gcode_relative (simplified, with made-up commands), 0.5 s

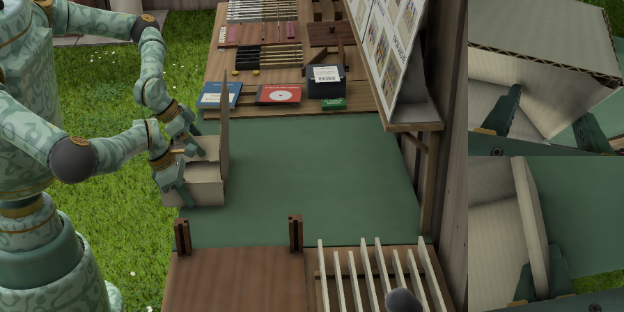R 505 -143 819, 42 0 -91, -1 -100 0, 9. L 518 68 851, 58 1 -82, 0 100 1, 55. Base. Camera 731 -1510 1759, -7 86 -51, 100 4 -7

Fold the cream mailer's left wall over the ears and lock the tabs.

T1 G91 G1 X0.0 Y0.0 Z0.0 A0.0 B0.0 C0.0 S6.8
T2 G91 G1 X1.9 Y18.8 Z-17.0 A-0.1 B-0.3 C0.1 S16.4
